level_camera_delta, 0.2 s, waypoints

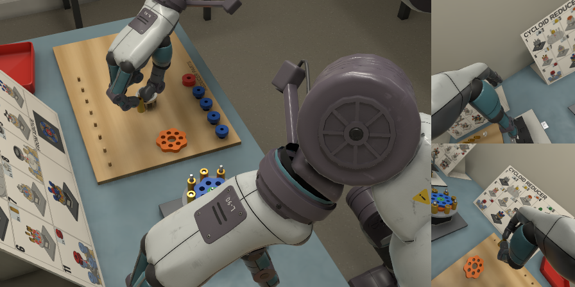R -127 624 705, -12 99 -10, -70 -16 -70, 0, tips 24 44 133, 27 71 135, 9 56 79. L -11 491 268, 0 100 0, 93 0 37, 119, tips 22 14 152, 30 -130 154, 6 -130 154. Camera 1538, 1 72 70, 100 -1 0

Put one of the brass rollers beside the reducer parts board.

R470517534498479500500t501505498i501497498m500498501 L500500500500500500500
